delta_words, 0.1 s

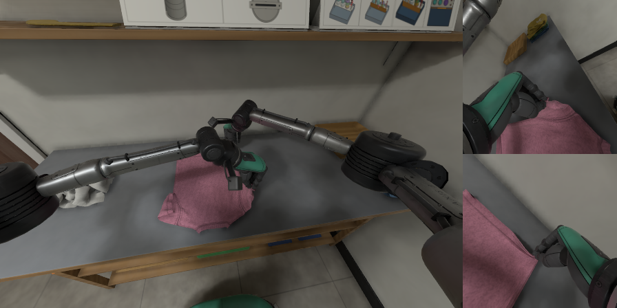R 3 429 520, 1 100 -5, -33 6 94, 0, tips 12 44 124, 22 46 124, 5 54 126, -13 47 122, -28 48 109. L 75 397 290, 8 100 4, -93 8 -35, 0, tips 14 -37 123, 21 -49 125, 3 -45 124, -13 -47 122, -27 -49 109. Base. Head -9 34. Camera 1281, 1 68 73, 100 -2 0

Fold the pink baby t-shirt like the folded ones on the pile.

R left 8 up 4 near 2 tipaway 0t507534480i497482491m500487494r500500500l500501500 L left 20 up 10 near 4 cw 1 tipright 2t505467484i497520490m502507496l500499500 B500500500 E499500
